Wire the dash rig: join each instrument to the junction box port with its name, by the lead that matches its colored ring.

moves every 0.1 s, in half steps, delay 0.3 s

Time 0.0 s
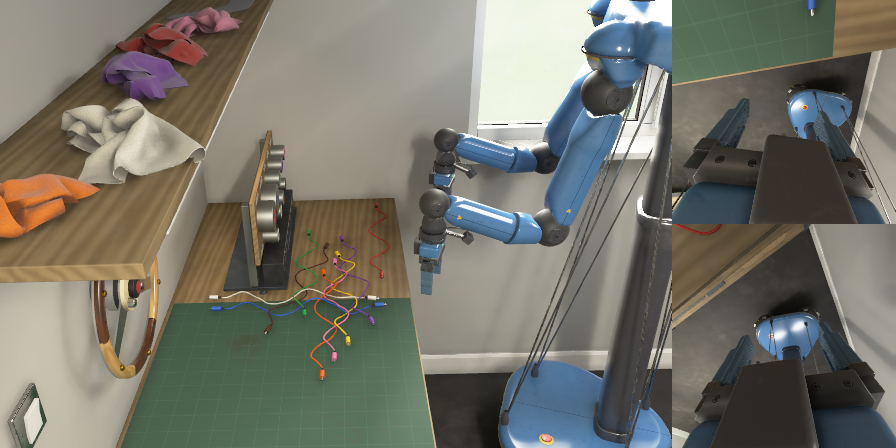C528 R580744723500600500535500594094e657704727 L557744619500600500535500594094e633709626

hold
B501500502
B505500507
B510499515
B515499522
B519499529
B523499534
B527499540
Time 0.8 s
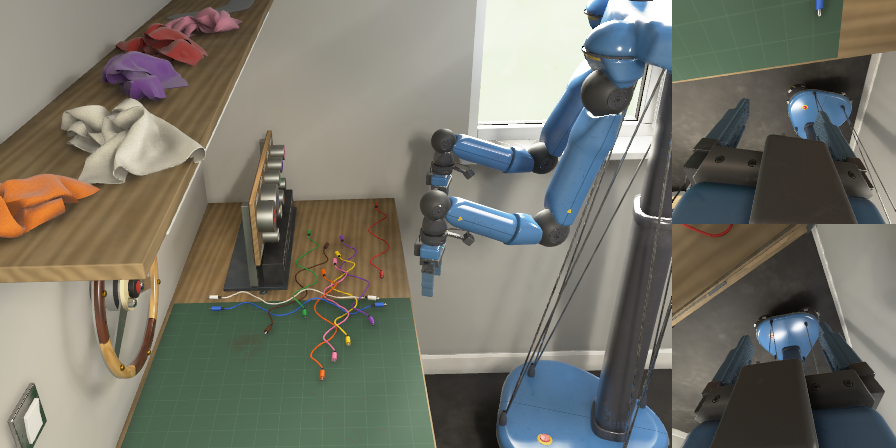C528 R577744721500600500532500595094e654704727 L557744616500600500533500595094e632709625

B530499544
B532499548
B534499551
B535499553
B536499554
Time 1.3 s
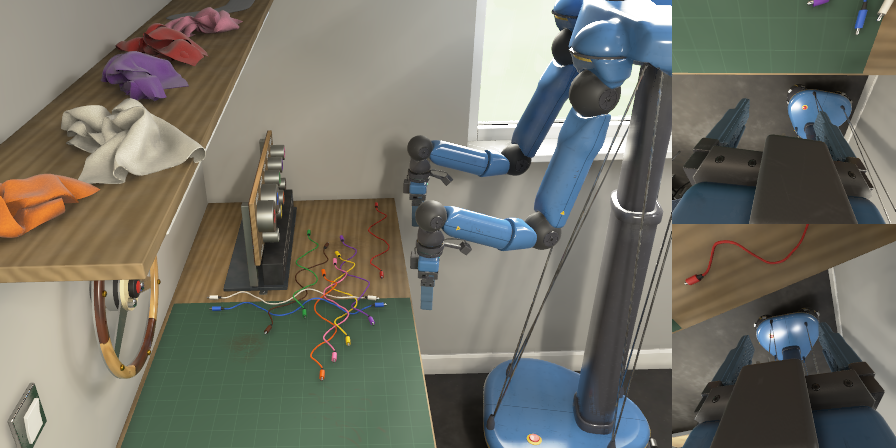C528 R556744708500600500517500599094e634704726 L552744601500600500517500599094e626709622

B535499554
B535499553
B533499550
B531498547
B529498543
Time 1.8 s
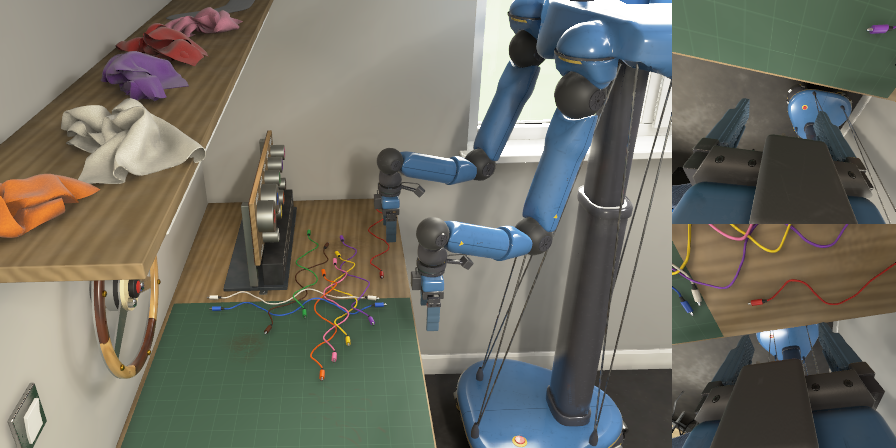C528 R532744685500600500496500600094e606704719 L551744580500600500496500600094e619709615

B526499539
B522499533
B517499527
B513499520
B508500513
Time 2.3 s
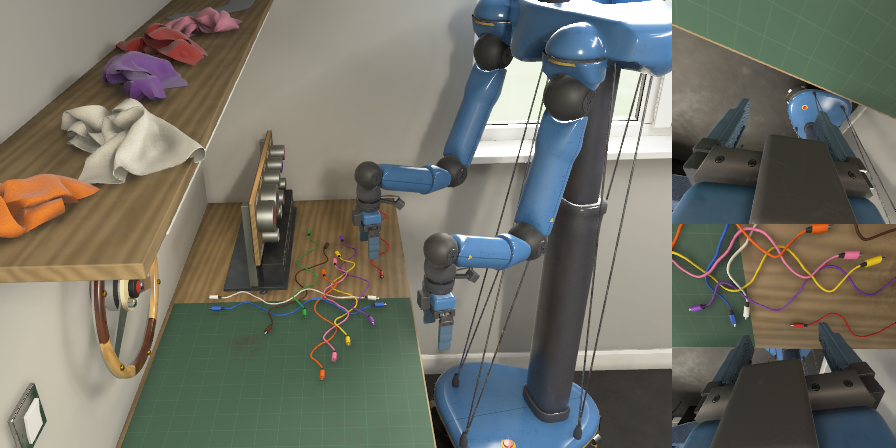C528 R517744663500600500479500598094e582704709 L553744562500600500480500598094e614709609

B504500506
hold
hold
hold
hold
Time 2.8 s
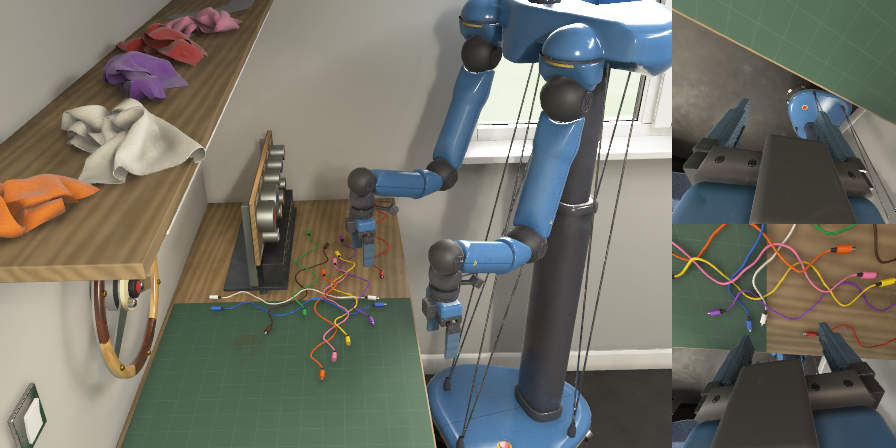C528 R513744655500600500474500597094e574704703 L555744557500600500474500597094e613709606

hold
R492502516499508502460
R483504536499518502460
R475508557500532504460
R468510574500544507500
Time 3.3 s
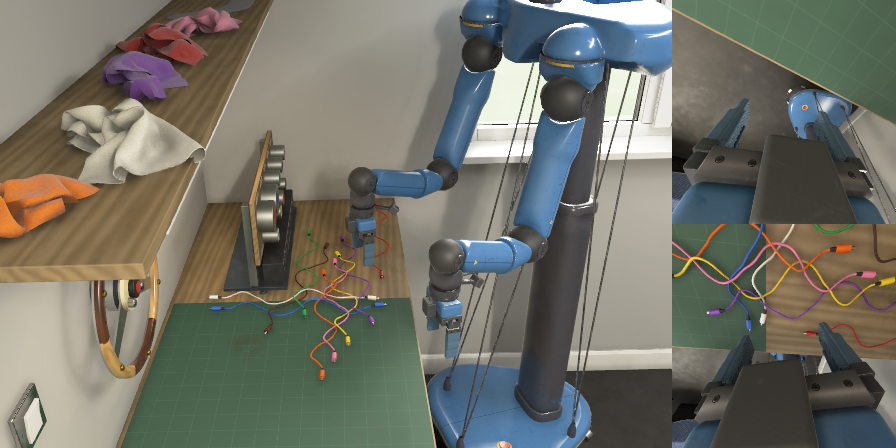C528 R513744656500600500475500597094e574704703 L555744557500600500474500597094e613709606

R461512589499552509460
R455512599501560510460
R453514602504562509470
R453514602504562509500
R453516602507562509500
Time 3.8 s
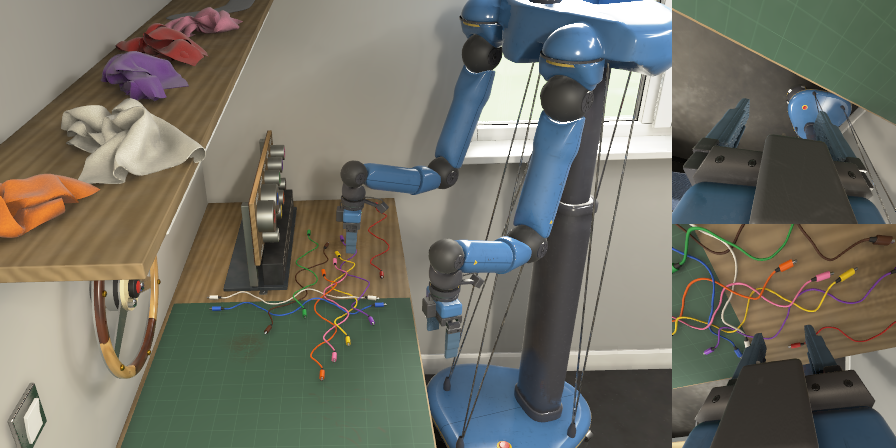C528 R504747675494600500514501599054e576706711 L555744557500600500474500597094e613709606

R452516604507564509500
R450514603507564509500
R450514603508562507500
R451514601510562506500
R452516600510562506500
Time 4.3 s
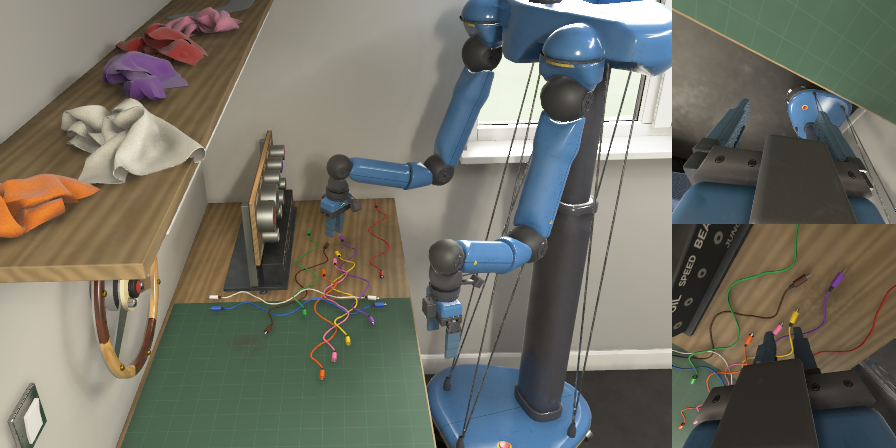C528 R491751704489599510569500573027e574707717 L555744557500600500474500597094e613709606

R452520595510560503500
R453526586510554503500
R460530567508544502500
R470528547506532501500
R479522527504518500500
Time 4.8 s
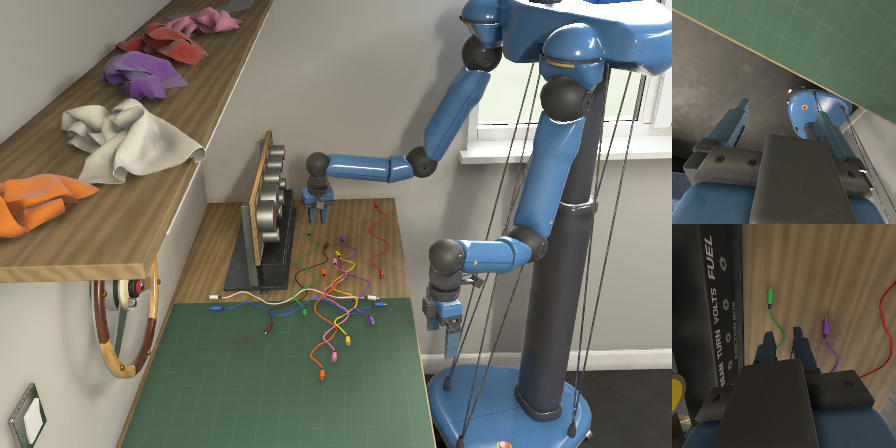C528 R477757732495597523598500522027e562702722 L555744557500600500474500597094e613709606

R487514513502508501500
hold
R500500500
R500500500500500500500
R500500500
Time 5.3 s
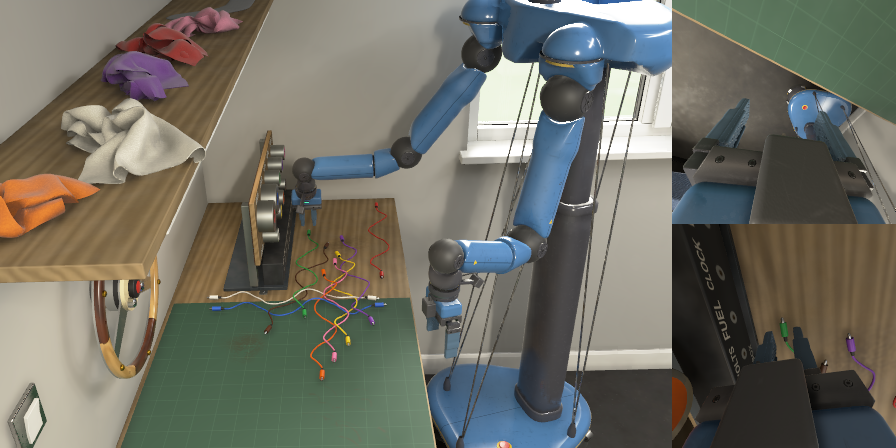C528 R471763742500596528600500500027e550695725 L555744557500600500474500597094e613709606

hold
hold
R499516497500502500500
R499532495500504500500
R498536496
R499536497
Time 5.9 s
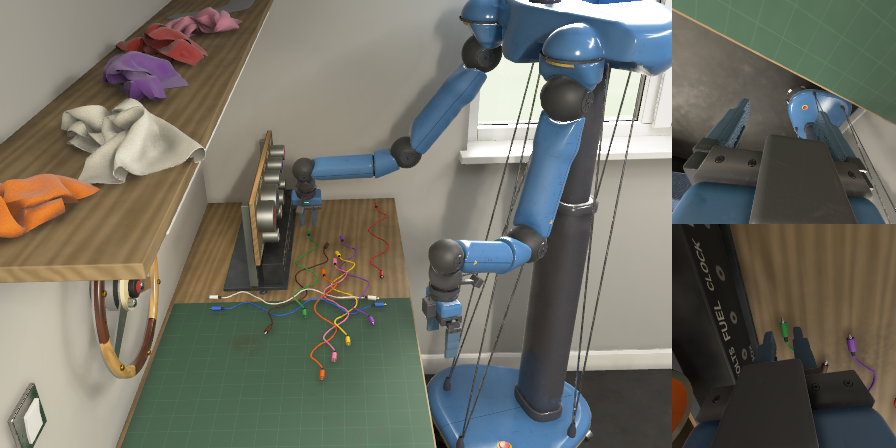C528 R471763742500596528600500500027e550695725 L555744557500600500474500597094e613709606

R498526499
R500510500
R502502501
hold
hold
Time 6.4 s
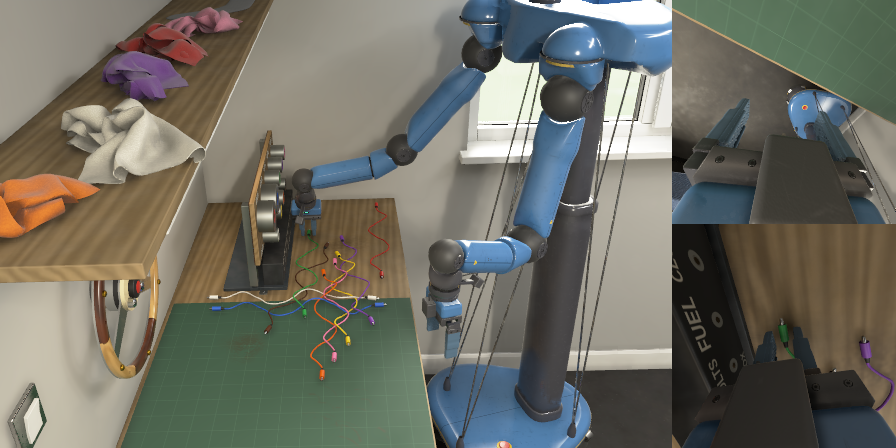C528 R470772741501596528600500498027e546692725 L555744557500600500474500597094e613709606

hold
R500500500500500500473
hold
hold
hold
hold
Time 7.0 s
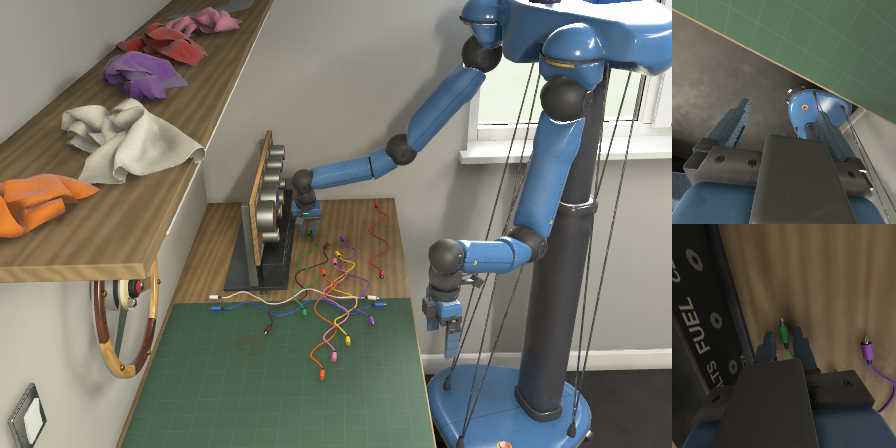C528 R470772741501596528600500498027e547692725 L555744557500600500474500597094e613709606

hold
R500496500
R500480500
R501464498500496500500
R502462501500476500500
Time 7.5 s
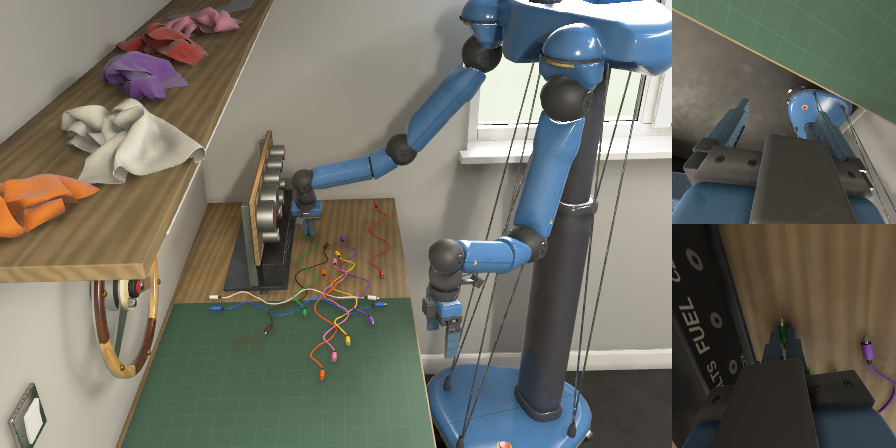C528 R470772741500596528600500498010e546692725 L555744557500600500474500597094e613709606

R505466503500456500500
R508468507500444500500
R509470512500436500500
R510476518500434500500
R513482522500432500500
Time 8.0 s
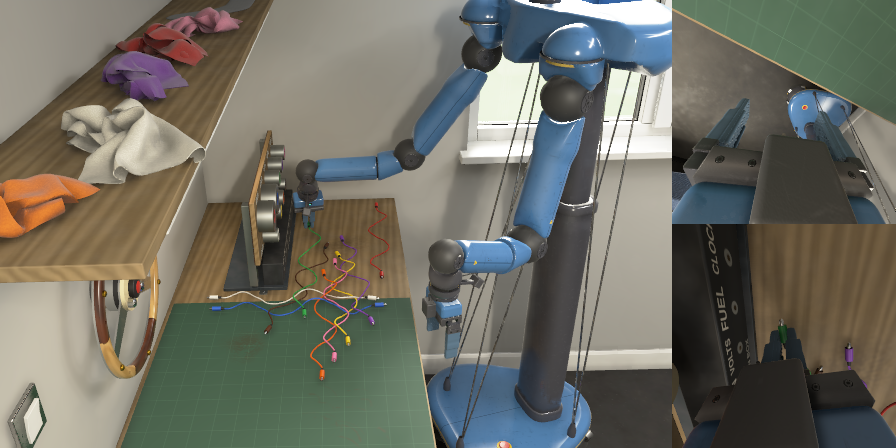C528 R471764741494596527598500522010e553697725 L555744557500600500474500597094e613709606

R517490526500432500500
R516498528502432501500
R506504529502432501500
R494508526501432498500
R484510516501436498500
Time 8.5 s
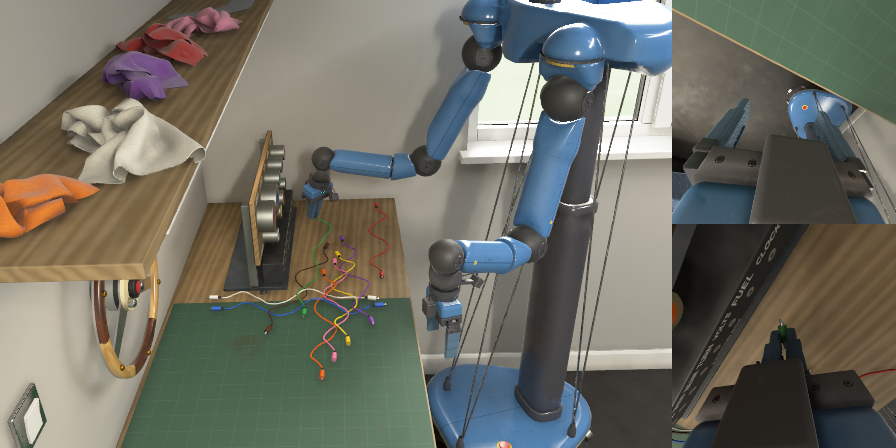C528 R475759747479596517565501576010e566704729 L555744557500600500474500597094e613709606

R474510508500440500500
R464510502500454500500
R460508501500472500500
R467504501502486501500
R479502499
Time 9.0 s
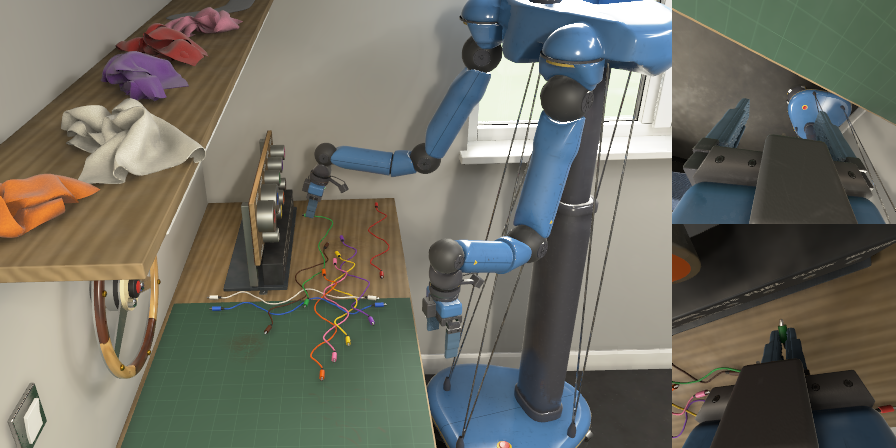C528 R471761752473596503510500599010e566703733 L555744557500600500474500597094e613709606

R489498498
hold
hold
hold
hold
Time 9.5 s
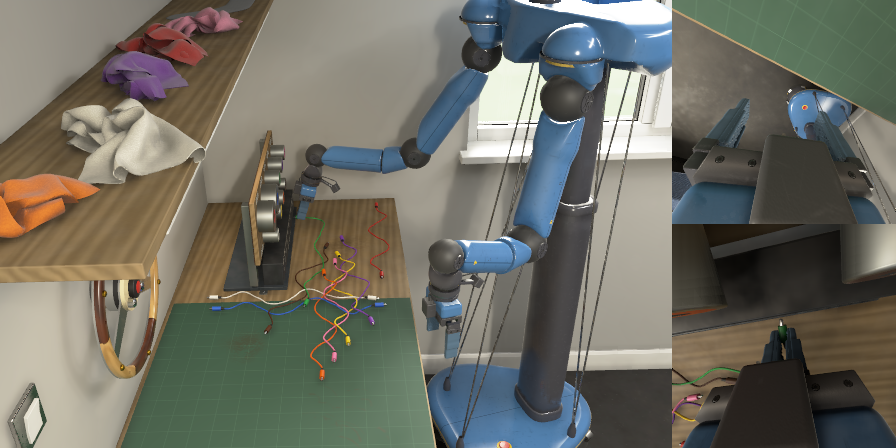C528 R464762751472596501501500600010e558699735 L555744557500600500474500597094e613709606

hold
R493500500
R488502500
R487500499
R484500500
R483500501
R478496501499500502500
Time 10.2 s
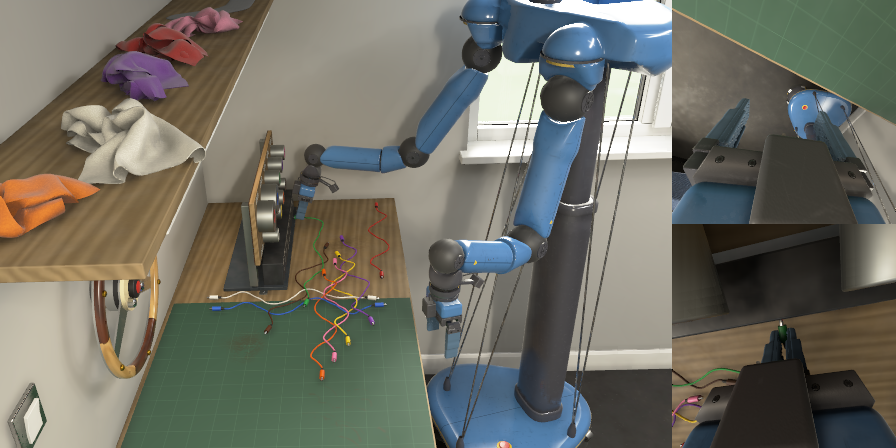C528 R463762751472596501501500600010e557699735 L555744557500600500474500597094e613709606

R473498502
R467498501
R471498501
hold
hold
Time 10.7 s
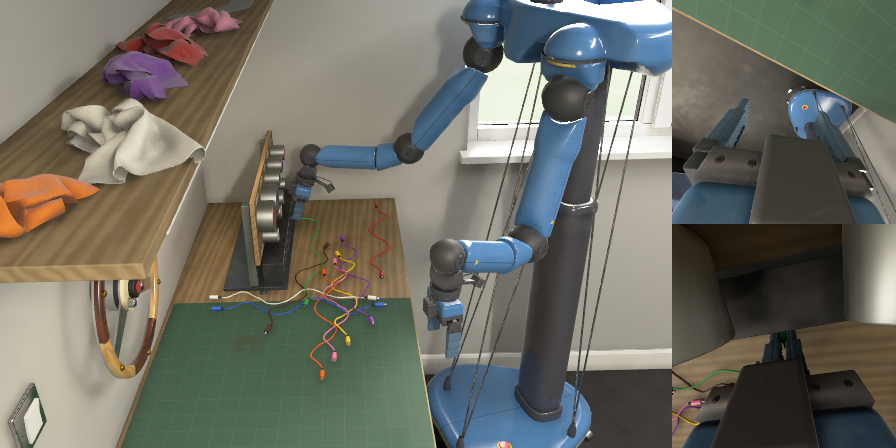C528 R460762751474597500501500600011e552695736 L555744557500600500474500597094e613709606

R489500503
R505500503
R507500500
R507500500
hold
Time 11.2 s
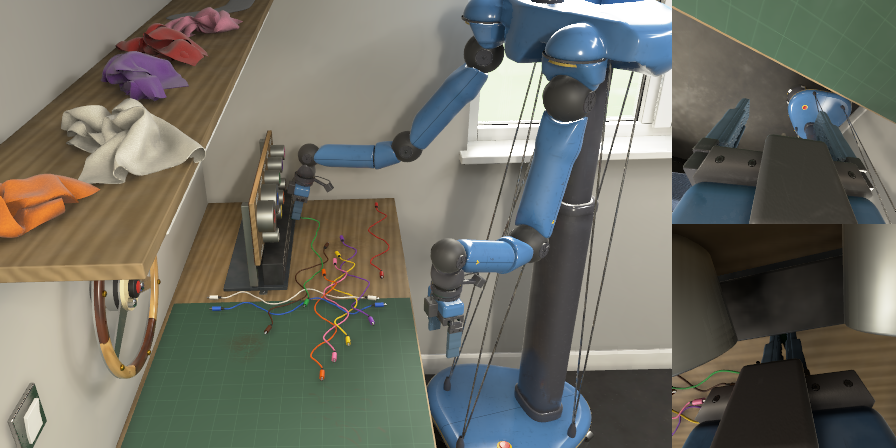C528 R459762751475597500501500600011e552695736 L556744557500600500474500597094e613709606

hold
R503498499500500500500 B500500500
hold
hold
hold
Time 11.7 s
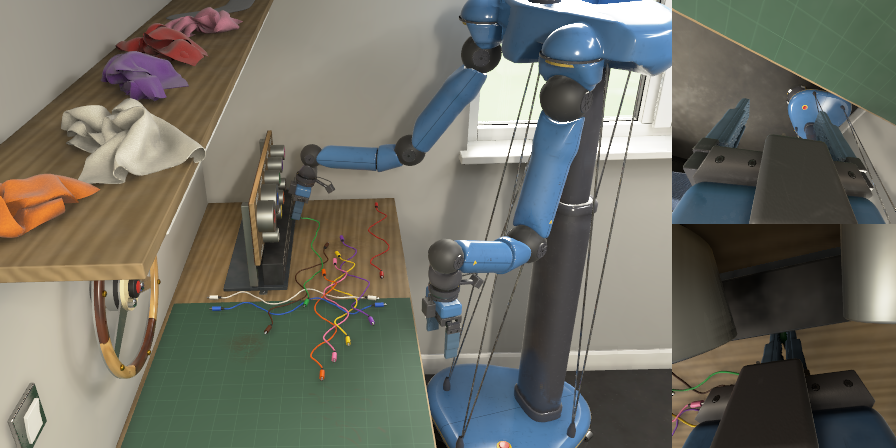C528 R460762751471596500501500600010e554697735 L555744557500600500474500597094e613709606

R502498501500500500516
hold
hold
hold
hold
hold
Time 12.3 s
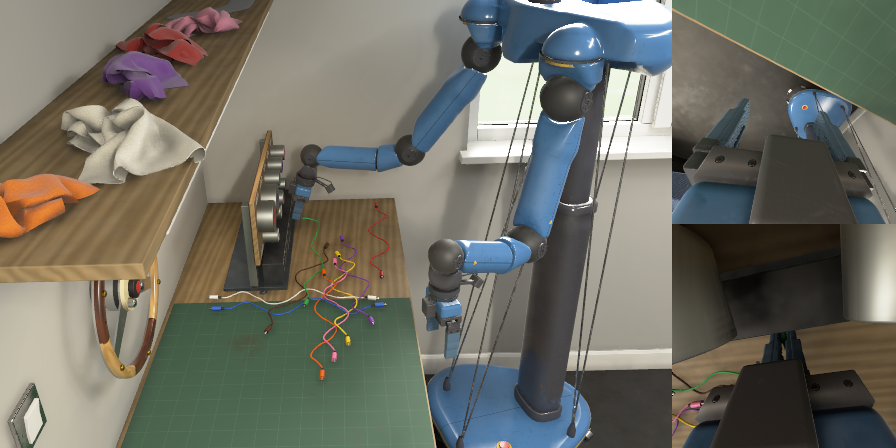C528 R460762751472596500501500600012e554697735 L555744557500600500474500597094e613709606

R501498498
R513488498
R529476499
R538470495501514498500
R542470488499534497500
R541478478498550499500
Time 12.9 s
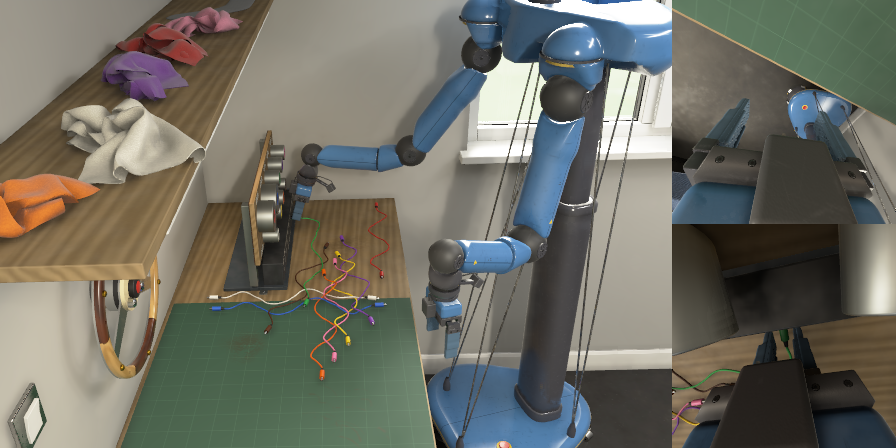C528 R461761751472596500501500600026e556698735 L555744557500600500474500597094e613709606

R538486472500562500500
R535492465500566500500
R529498459500568500500
R524502456500568500500
R522502455500566500500
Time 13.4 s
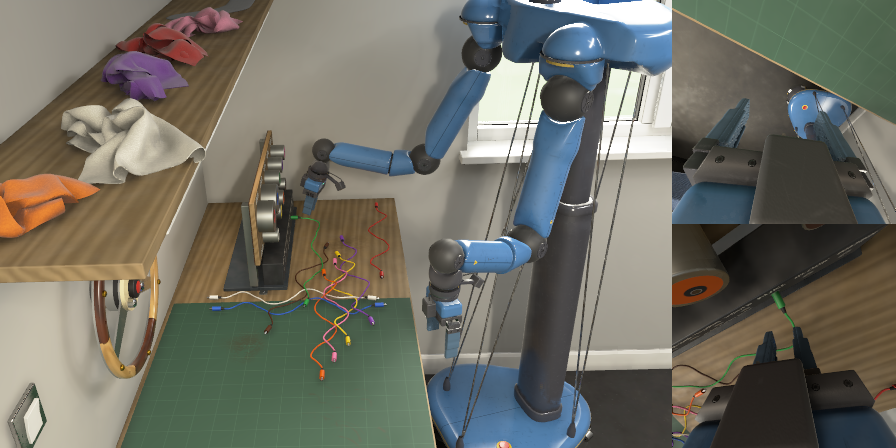C528 R472754747474596510536500593026e566704730 L555744557500600500474500597094e613709606

R521504454498568499500
R516506454498568499500
R515508455500568500500
R517512456500568500500
R516516458500566500500
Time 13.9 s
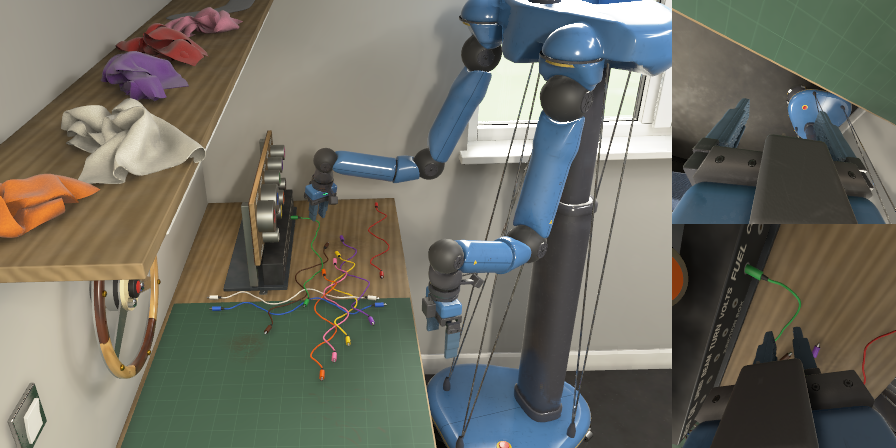C528 R479755735485596523585500553026e567704724 L555744557500600500474500597094e613709606

R515520463500562500500
R516522470500554500500
R512522479499542502500
R508518486497528501500
R507514492498516499500
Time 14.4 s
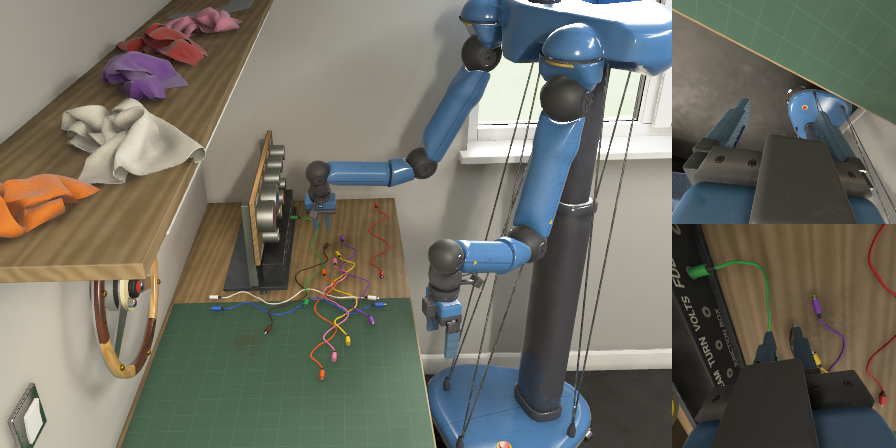C528 R483759723502596528600500492026e561701719 L555744557500600500474500597094e613709606

R505508496
hold
hold
R499516497500502500500
R499534495
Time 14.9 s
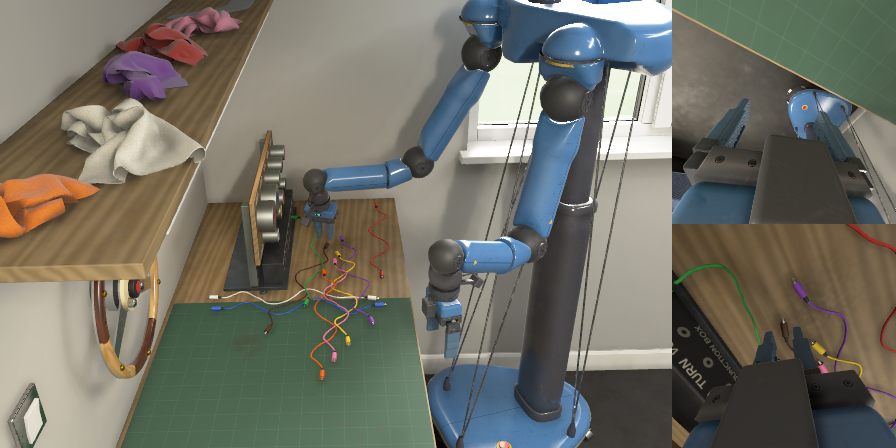C528 R485763719509596526595500468026e559700718 L555744557500600500474500597094e613709606

R498540496
R498536499
R500524500
R500510500
R500502500
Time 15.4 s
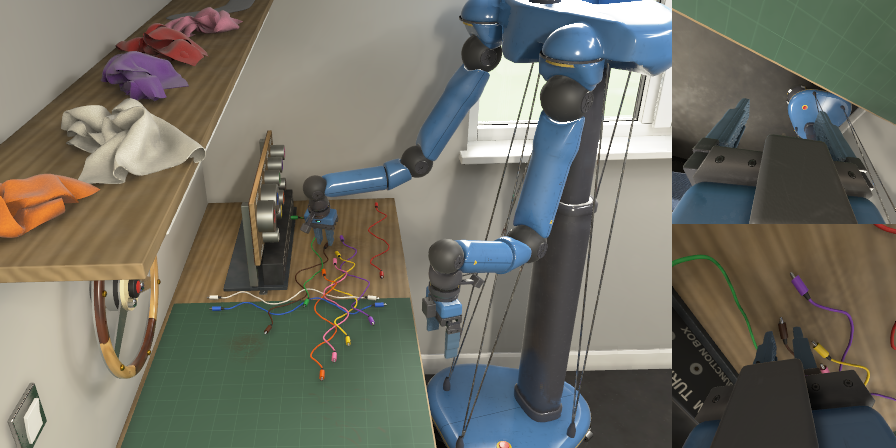C528 R485769718510596526595499467026e557699717 L555744557500600500474500597094e613709606

hold
hold
R500500500500502500473
hold
hold
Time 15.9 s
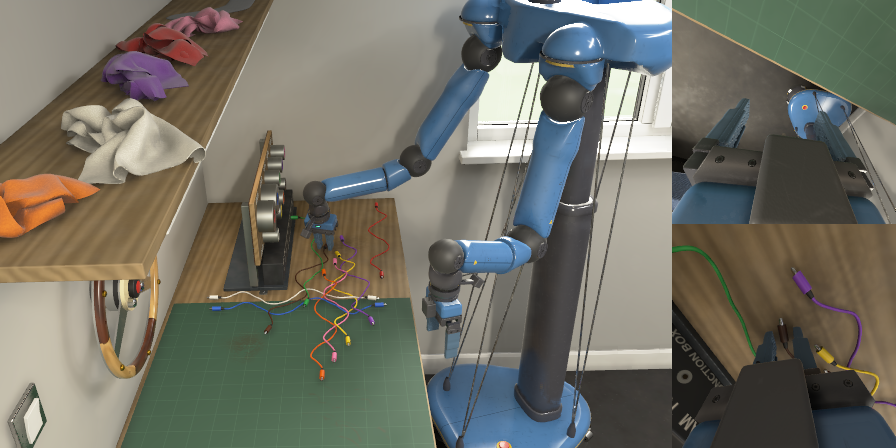C528 R485773718509596526595500467026e556699717 L555744557500600500474500597094e613709606

hold
hold
hold
hold
hold
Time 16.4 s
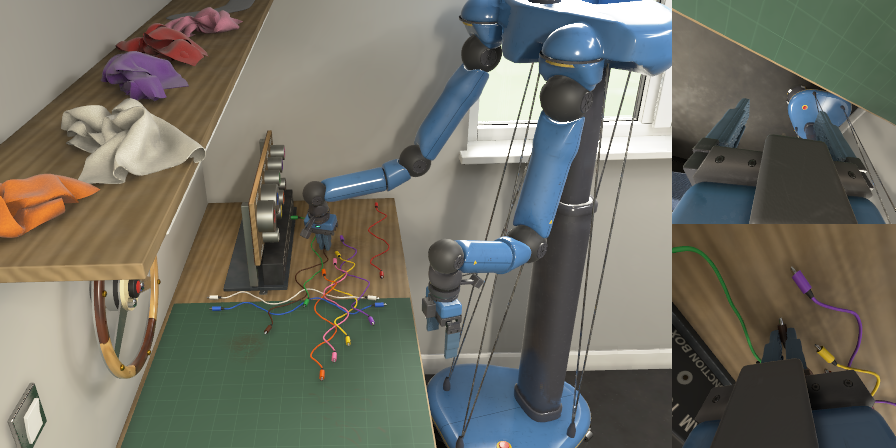C528 R485773718510596526594500467010e556698717 L555744557500600500474500597094e613709606

R502480501500498500500
R502462501500492500500
R500460500500476500500
R500464500500456500500
R499468502500442500500
R495468504500434500500
R491470507500430500500
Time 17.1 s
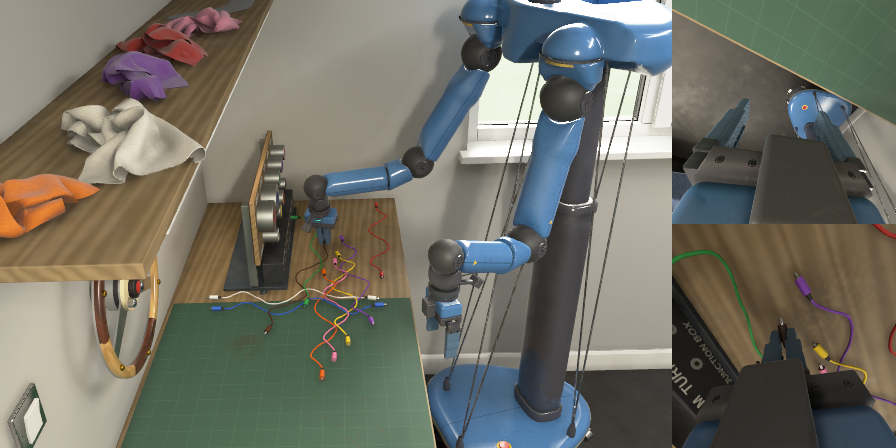C528 R485767718507596527597500475010e559700717 L555744557500600500474500597094e613709606

R488474512500430500500
R482482515502432501500
R476490516502432501500
R473498514500430500500
R471502513500430500500
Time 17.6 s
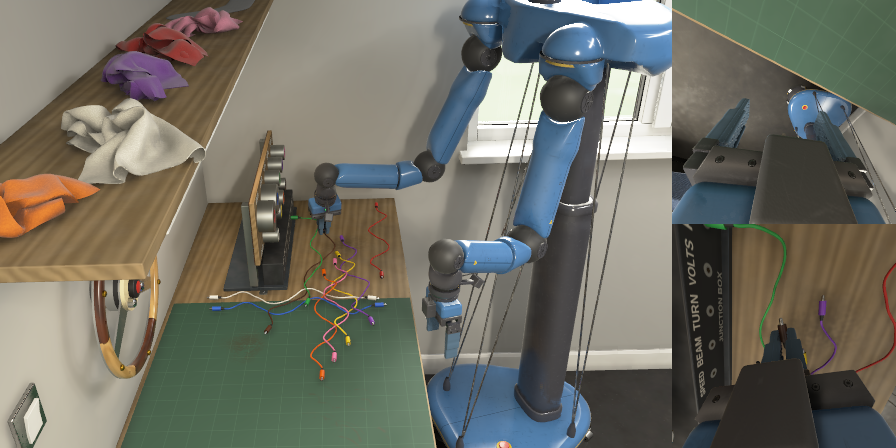C528 R483758720490596525593500537010e568704719 L555744557500600500474500597094e613709606

R471506510500430500500
R472512509500430500500
R472514504500432500500
R473514502500438500500
R468516502500454500500
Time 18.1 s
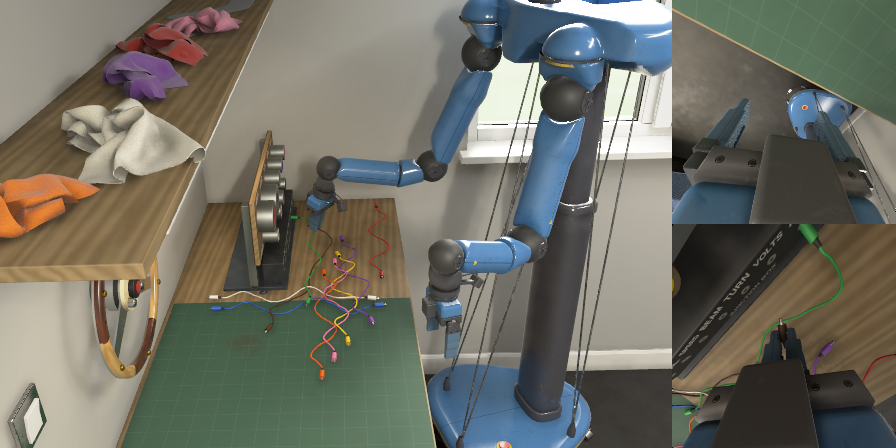C528 R476758723476596514550500587010e569705723 L555744557500600500474500597094e613709606

R462516501500470500500
R467508501500484500500
R478502501
R490500501
hold
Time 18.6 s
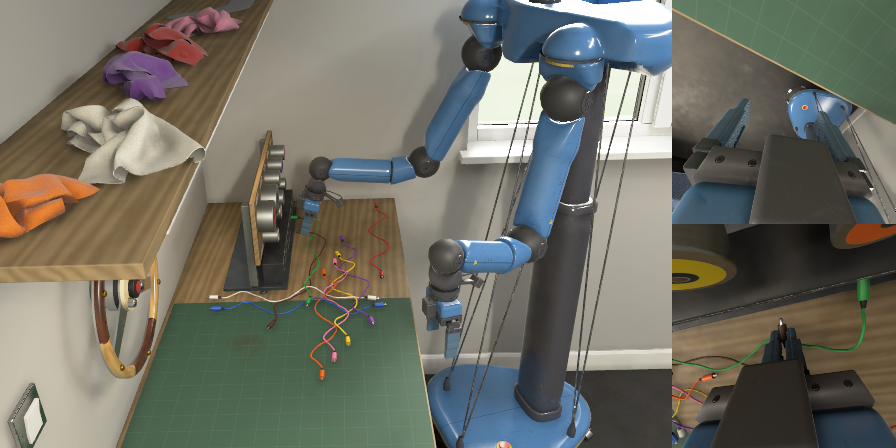C528 R467762724473596500503500600010e563702725 L555744557500600500474500597094e613709606

R501498498
R501498498
hold
hold
R496500500
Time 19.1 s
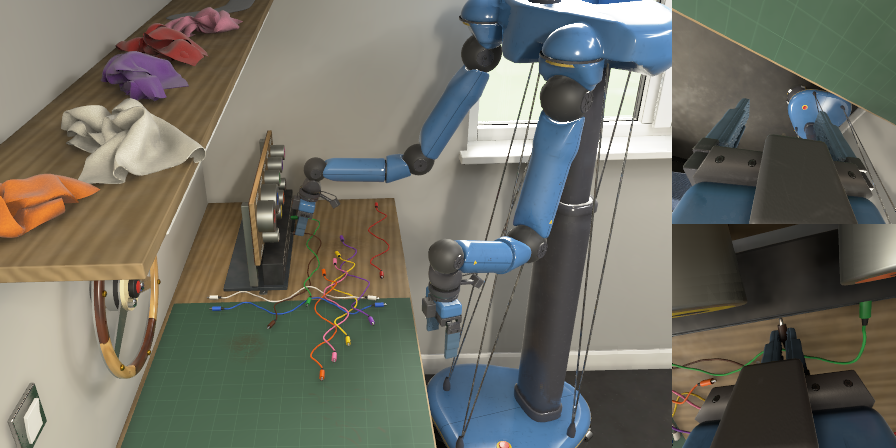C528 R464763724473596500500500600010e560701725 L555744557500600500474500597094e613709606

R490498501
R486498501
R486500501
R484500500
R477498500501500503500
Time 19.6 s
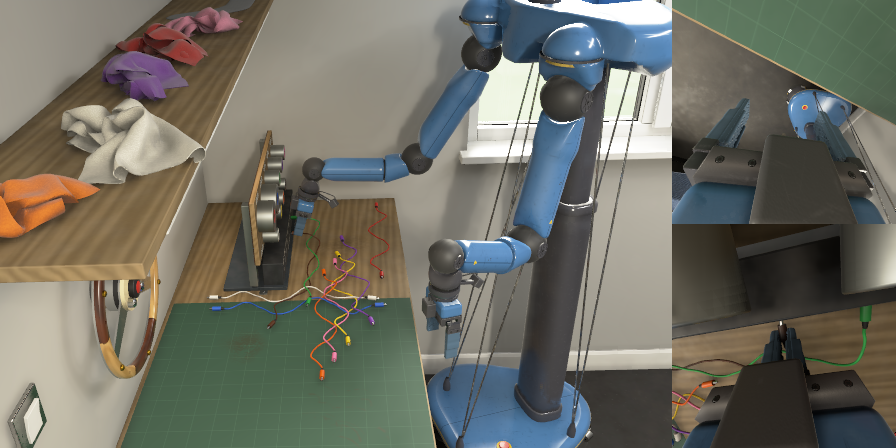C528 R462763724473596500500500600010e558700725 L555744557500600500474500597094e613709606

R471498501
R467498501 L497500501
R469498500
hold
hold
